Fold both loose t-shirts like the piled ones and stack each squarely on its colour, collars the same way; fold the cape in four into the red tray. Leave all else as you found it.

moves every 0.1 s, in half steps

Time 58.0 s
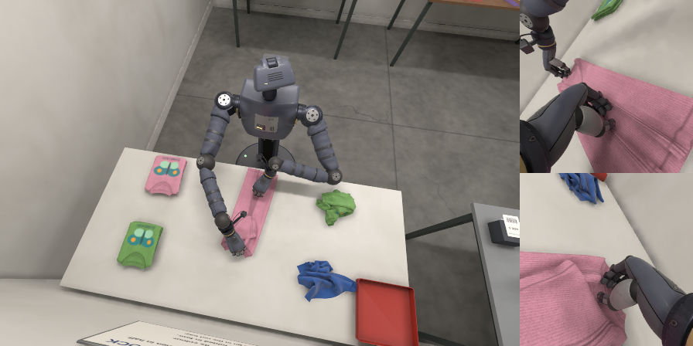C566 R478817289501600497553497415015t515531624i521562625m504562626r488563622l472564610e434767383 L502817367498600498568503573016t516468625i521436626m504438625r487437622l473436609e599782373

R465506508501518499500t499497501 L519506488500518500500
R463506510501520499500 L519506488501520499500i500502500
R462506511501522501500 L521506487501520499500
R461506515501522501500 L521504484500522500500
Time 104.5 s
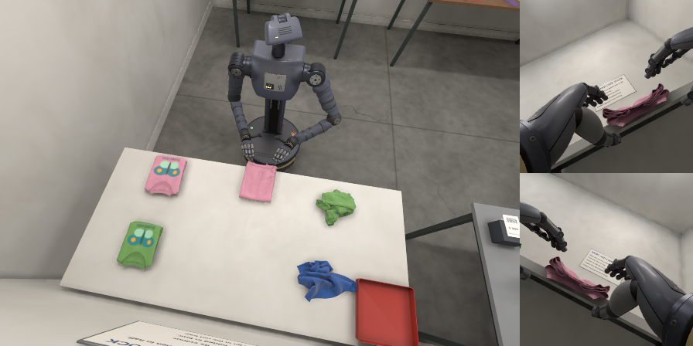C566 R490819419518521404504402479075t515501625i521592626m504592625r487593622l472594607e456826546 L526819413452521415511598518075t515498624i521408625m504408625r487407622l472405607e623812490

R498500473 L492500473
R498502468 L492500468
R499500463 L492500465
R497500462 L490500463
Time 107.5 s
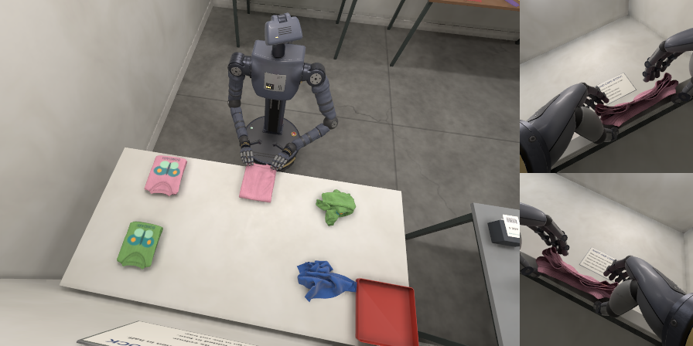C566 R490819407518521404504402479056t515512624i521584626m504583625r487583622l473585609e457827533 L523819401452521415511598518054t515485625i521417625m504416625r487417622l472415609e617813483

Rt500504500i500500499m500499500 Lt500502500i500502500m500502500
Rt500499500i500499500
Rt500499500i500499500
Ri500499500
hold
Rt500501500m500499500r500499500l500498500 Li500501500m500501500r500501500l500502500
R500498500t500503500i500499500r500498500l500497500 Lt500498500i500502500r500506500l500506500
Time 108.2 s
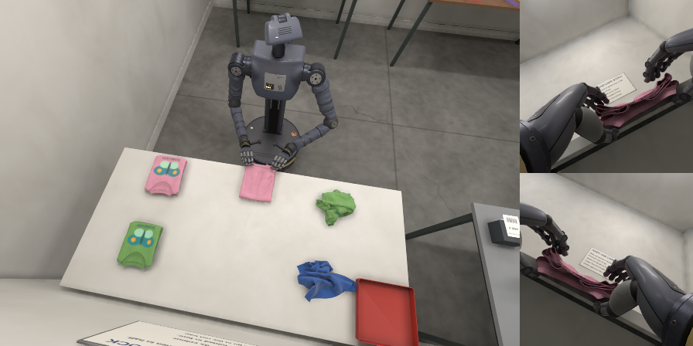C566 R490819407518521404504402479055t515511624i521582625m504582625r487583622l473585609e457827533 L523819401452521415511598518055t515488625i521418625m504417625r487417622l472415609e617813483

Rt500507500i500496500m500498500 Lt500493499i500504500m500502499l500506500
Rt500502500i500498500m500499500 Lt500498500i500501500m500501500r500506500l500505500
Rt500506500i500496500m500497500r500497500l500497500 Lt500494500i500504500m500503500l500503500
R500498500t500501500i500499500m500499500 L500498500t500499500i500501500m500500501r500502500
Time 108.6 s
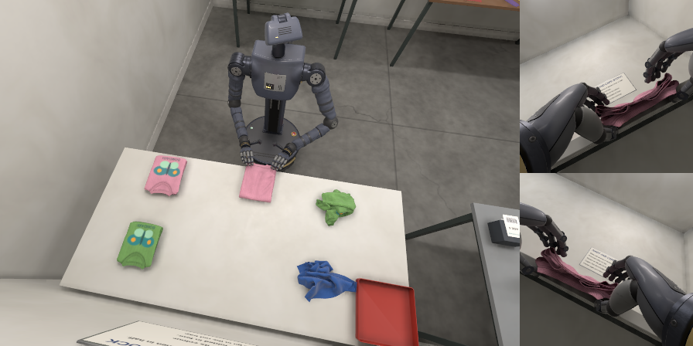C566 R490819407518521404504402479048t515516625i521579625m504580625r487580622l473582609e457827533 L523819401452521415511598518049t515484624i521421625m504419625r487424622l472422609e617813483

Rt500505500i500497500m500498500 Lt500495500i500503500m500501500r500502500
Rt500499500i500499500 Lt500501500i500499500r500499500l500498500
Rt500500499r500499500l500498500 Lt500501500i500501500m500501500r501500500l501500500
Rt500501500i500499500m500499500r500494500l500495500 Lt500499500r500502500l500502500
R500498500t500507499i500497499m500498499l500495500 L499498501t500494499i500503500m500502500l500503500
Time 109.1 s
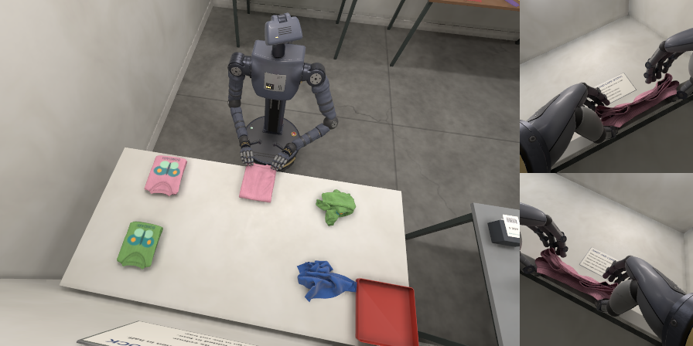C566 R490818407518521404504402479044t515518624i521577625m504578625r487577622l473578609e457827533 L523818401452521415510598518045t515482624i521423625m504420625r488425622l473422609e617813483

Rt500501500i500499500m500499500r500495500 Lt500499500m500504500r499500500l500500501
Rt500505500i500497500m500498500r500497500l500497500 L500498500t500498500m500502500r500502500l500502500
Rt500498500i500500501m500500501r500500499l500500501 Lt500494499i500504499m500503499r500502500l500503500
Rt500500501r500499500l500499500 Lt501489498i500506499m500503499r500503500
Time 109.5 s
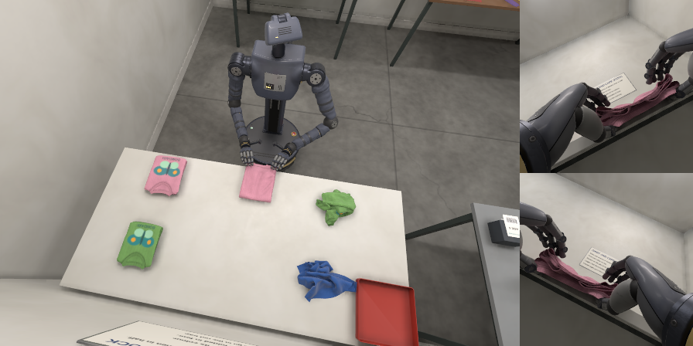C566 R490818407518521404504402479037t515523624i521574625m504576625r487572622l473574609e457827533 L523818401452521415510598518038t515478624i521426625m504423625r487427622l472425609e617813483

R500498500t500504499i500497499m500498499r500498500l500498500 Lt501489498r500502500l500502500
Rt500502500i500495499m500495499r500498500l500498500 L500498500i500504500m500503500r500502500l500502500
R499498501i500495500m500494500 Lt500495499i500503500m500503500r500503500l500503500
Li500503500m500503500r500503500l500503500
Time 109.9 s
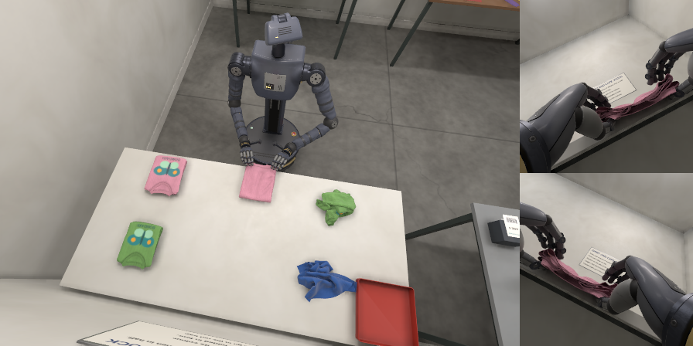C566 R490818407518521404504402479032t515524624i521571625m504572625r487570621l473572609e457827533 L523818401452521415510598518023t516468622i521432624m504427625r487430622l472428609e617812483

Rt500502500i500501500m500501500r500498500l500498500 Lt500497500i500503500m500503500r500503500l500503500
Rt500508499i500498499m500500499r500497500l500497500 Lr500503500l500503500
Rt500499500i500499500m500499500r500499500l500499500 Lt500500501m500502500
Rt500499500i500499500m500499500r500497500l500497500 Lt500499500i500501500m500502500r500503500l500503500
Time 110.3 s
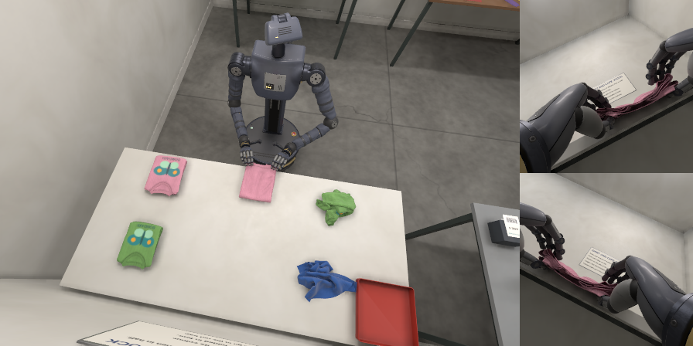C566 R489818407518521404504402479027t515528624i521569625m504571625r487568621l472570609e457827533 L523818401452521415511598518018t516465622i521435624m504430625r487434622l472432609e617812483

R500498500t500502500i500498500m500498500 L500498500t499502501
Rt500499500i500501500m499500500 Lt499503501i500500501r500502500l500502500
Rt500504500i500498500m500499500
Rt500499500m500497500r500502500l500502500 Lr500501500l500501500
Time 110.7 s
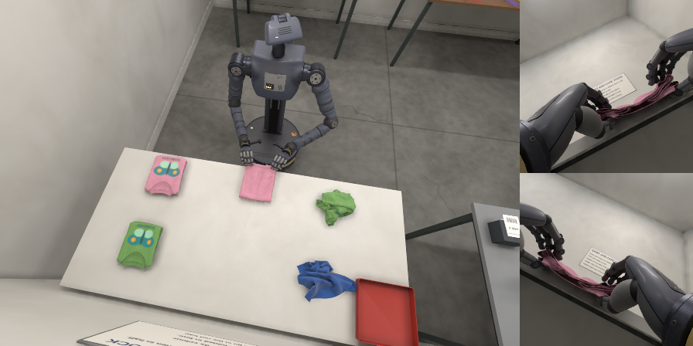C566 R489818407518521404504402479027t515527624i521568625m504570625r487566621l472568609e457827533 L523818402452521415511598518019t516467623i521435625m504432625r487436622l472434609e617812483

Rt500503500i500499500m500499500r500499500l500499500 Lm500501500r500502500l500502500
Rt500499500m500498500r500502500l500502500 Lt500500501
Rt500503500i500499500m501500500r500497500l500497500 Lt500501501
Rt500500501i500498500m500497500r500500501l500500499 Lt500499500i500501499
Rt500503500i500499500m500499500r500497500l500497500 Li500502500m500501501r500501500l501501500
R501498499t500499500i500499500m500498500r500501500l500501500
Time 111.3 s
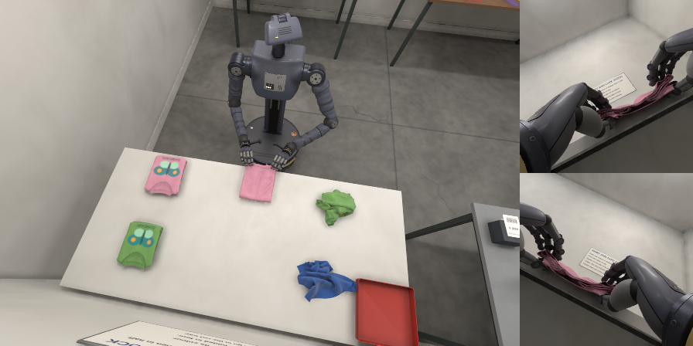C566 R490818407518521404504402479022t515529624i521566625m504567625r487565622l472567609e457827534 L523818402452521415511598518017t516467623i521436625m504433625r487438622l472436609e617812483

Rt500504499i500499500r500496500l500497500 Li500501500m500501500
Rt500505499i500498500r500497500 Lm500501500r500501500l500501500
Rt500504499 L499498499
Rt500504499l500498500 Lt500496500i500502500m500502500
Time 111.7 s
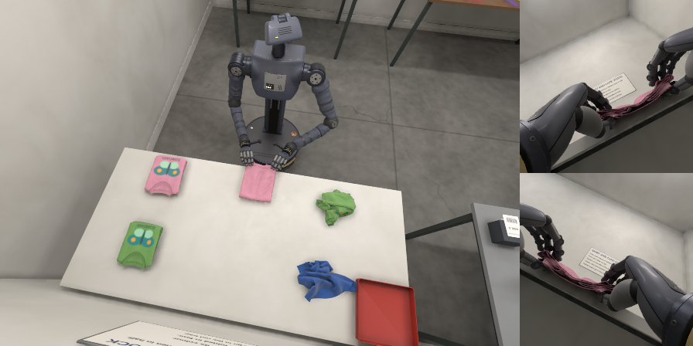C566 R490817407518521404504402479018t516532624i521564625m504566625r487562622l472564609e457827534 L523818402452521415511598518017t516467623i521437625m504434625r487439622l473437609e617812483

Ri500499500m500499500r500499500 Lt500495499m500502499
L500498497t500493498i500503499
R499500499 Lt500492498i500504499m500503499r500502500l500501500
R499498499t500502500i500499500l500499500 Lt500492498i500504499
